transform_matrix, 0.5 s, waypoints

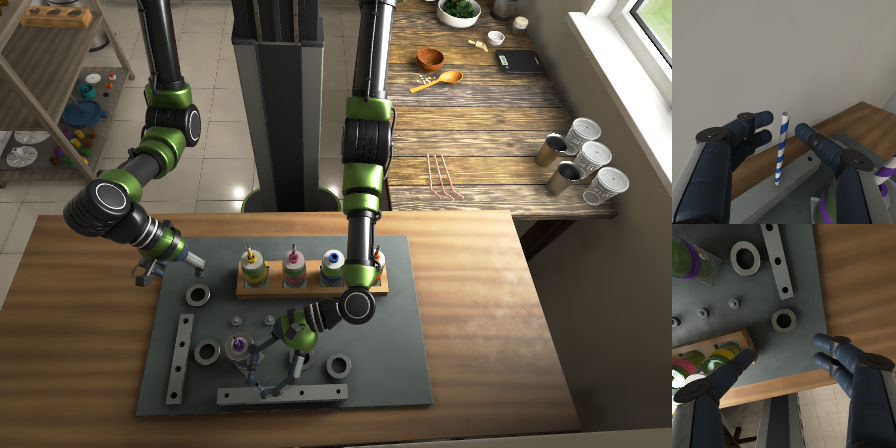R 549 -197 1034, 0 0 -100, -17 -98 0, 64, tips 0 -41 146, 12 39 147, -12 40 146. L 780 -14 1021, 78 -59 -20, -60 -80 0, 24, tips 0 21 145, 12 -20 147, -12 -20 146. Base. Camera 890 77 1808, -50 7 -86, 4 100 6
right matrix: 0.985 -0.173 0.002 0.549 -0.173 -0.985 -0.004 -0.197 0.002 0.004 -1.000 1.034; gripper: 0.064; thumb: 0.000 -0.041 0.146; index: 0.012 0.039 0.147; middle: -0.012 0.040 0.146
left matrix: 0.166 -0.601 0.782 0.780 -0.119 -0.799 -0.589 -0.014 0.979 0.005 -0.204 1.021; gripper: 0.024; thumb: 0.000 0.021 0.145; index: 0.012 -0.020 0.147; middle: -0.012 -0.020 0.146
base: 0.000 0.000 0.000

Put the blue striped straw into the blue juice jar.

right index: 0.012 0.040 0.147; middle: -0.012 0.040 0.147
left matrix: 0.168 -0.602 0.781 0.780 -0.121 -0.799 -0.589 -0.014 0.978 0.004 -0.207 1.020; gripper: 0.015; thumb: 0.000 0.016 0.145; index: 0.012 -0.015 0.147; middle: -0.012 -0.016 0.146
